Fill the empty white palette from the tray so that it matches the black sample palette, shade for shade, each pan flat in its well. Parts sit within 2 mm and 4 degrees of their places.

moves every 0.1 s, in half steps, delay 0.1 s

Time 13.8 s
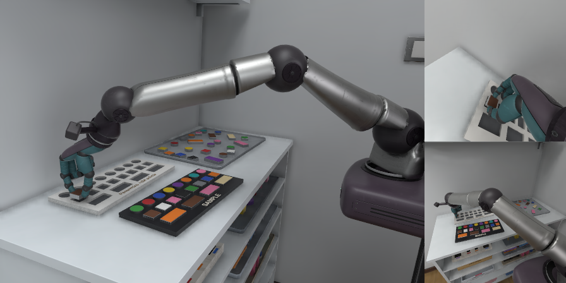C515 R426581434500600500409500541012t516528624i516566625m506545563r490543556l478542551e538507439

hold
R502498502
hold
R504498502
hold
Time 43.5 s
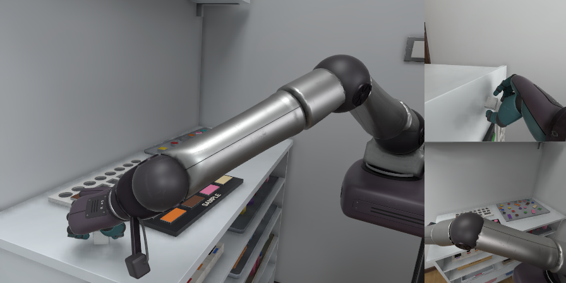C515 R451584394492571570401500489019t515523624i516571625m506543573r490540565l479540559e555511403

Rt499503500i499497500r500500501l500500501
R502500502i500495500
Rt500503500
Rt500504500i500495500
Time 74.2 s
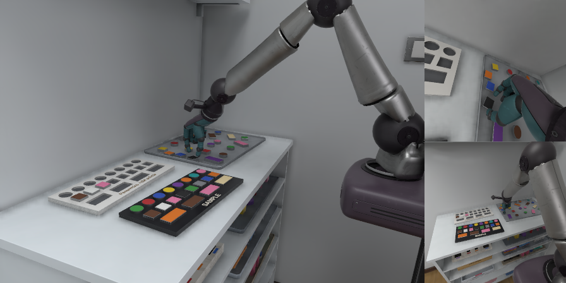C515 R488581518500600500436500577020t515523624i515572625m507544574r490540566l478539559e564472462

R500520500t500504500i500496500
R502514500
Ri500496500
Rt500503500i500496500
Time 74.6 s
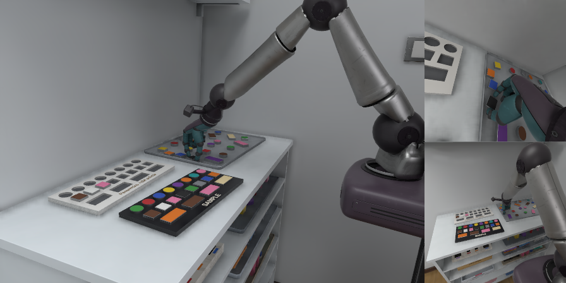C515 R487584518500600500436500577015t515526624i515569625m507544574r490540566l478539559e562474461

Rt500503500i500496500
Rt500499500i500501500
Rt500503499i501497499m500500499r500500499
Rt500507498i501492498m500500497r500500497l500500498
Rt500511498i501489498l501500497
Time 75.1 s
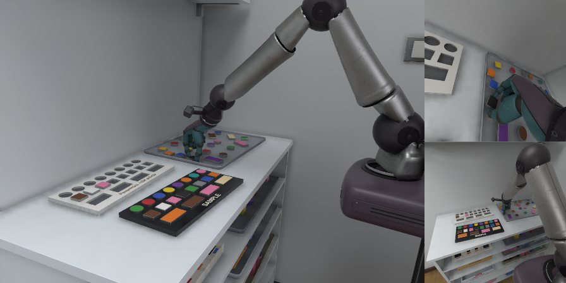C515 R487584518500600500436500577013t515527624i515567625m507544574r490540566l478539559e562474461

Rt501510498i501490498m500500497r500500497
Rt501510498m500500497r500500497l501501497
R502490500t501511497i501490497m500500497r500500497
R502472500m500500497r500500497l500500498
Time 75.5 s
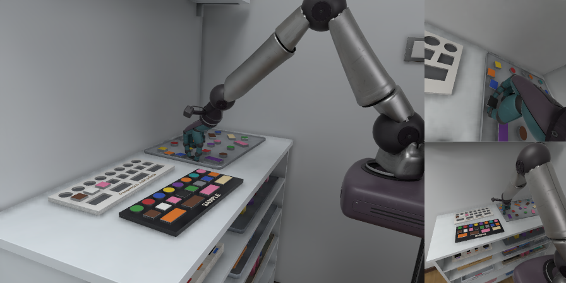C515 R487584518500600500436500577012t515528624i515566625m507544570r490540562l479540556e562474461

R493458491498498502500m500500497r500501497l500500498
R480452474498492502500
R458458449500486500500t501510498m500500497r500501497l500501498
R436466425500482500500
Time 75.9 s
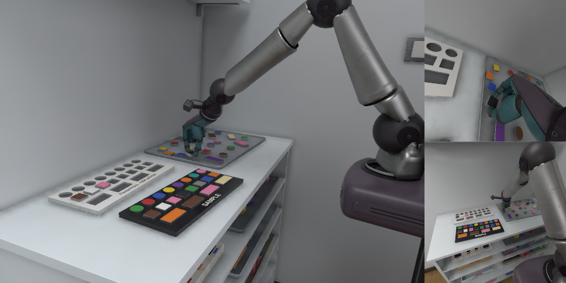C515 R485578516500600500434500575012t515528624i515566625m507544566r490541559l479540553e566471461

R422476408500480500500
R416484401500478500500m500501498r500501499l500501499
R416490401500478500500
R416494401500478500500
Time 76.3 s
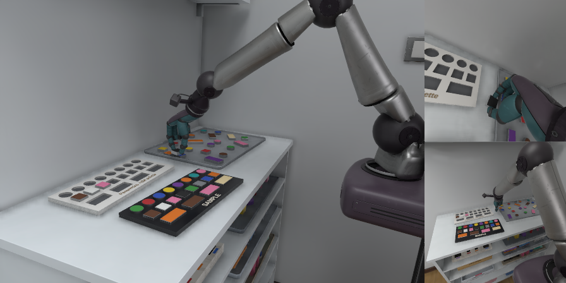C515 R472574501500600500426500567012t515528624i515566625m507544564r490542557l478541552e562473457

R416496401500478502500r499501499
R416498401500476502500
R414500401498476502500
R414504401498478500500
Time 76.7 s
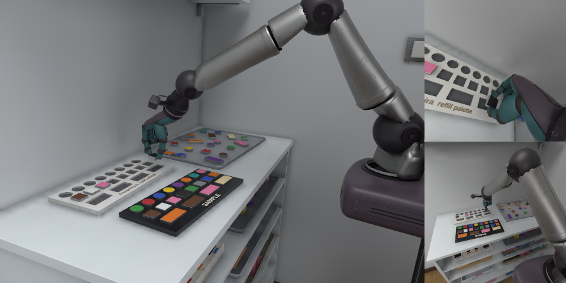C515 R457574484500600500418500557012t515528624i515566625m507545563r490543556l478542551e556479454

R418512404498478500500
R427518412500478500500
R440522429500480502500
R456520447500484502500
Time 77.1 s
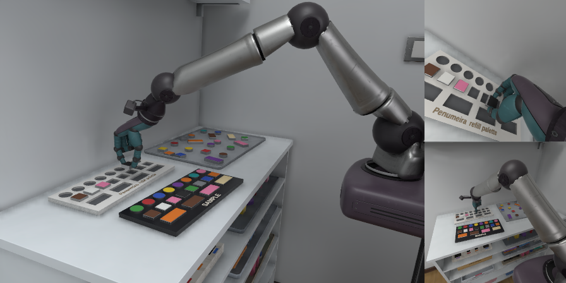C515 R443576468501600500411501545012t515528624i515566625m507545563r489543556l478542551e548487452

R473516466500488502500
hold
hold
hold
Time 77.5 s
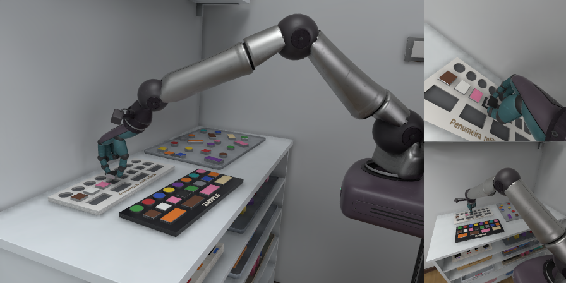C515 R438579462500600500408500539012t515528624i515566625m507545563r489543556l478542551e546491452

hold
R502504502
R502512502
R502516500
R502514500500502500500t500508498i501492498
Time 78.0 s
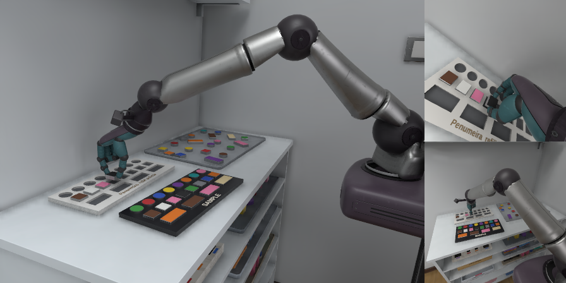C515 R438581462500600500408500539012t515528624i515566625m507545563r489543556l478542551e545491452

R502508500t500503499i500497499
R502504500t500499500i500501500
Rt500497500i500503500
Rt500497500i500503500
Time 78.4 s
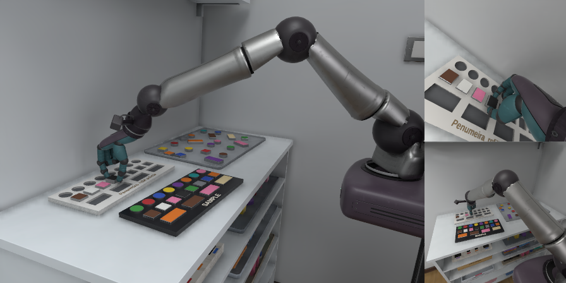C515 R438582462500600500408500540015t515527624i515568625m507545563r489543556l478542551e545492451

hold
Rt500498500m500499503r500499502l500499501
hold
Rl500500501
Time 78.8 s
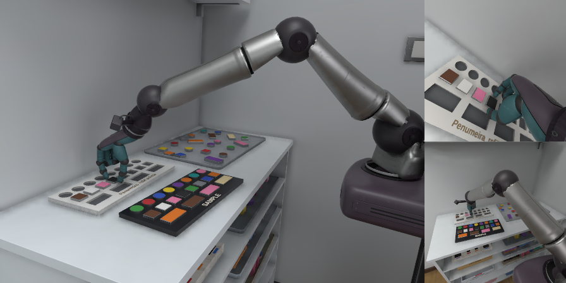C515 R438582462500600500408500540018t515524624i515570625m507544564r490542557l478541552e545492451

Rr500500501l501500502
Rr500500501
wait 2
R502482502
R504468506t500498500i500502500
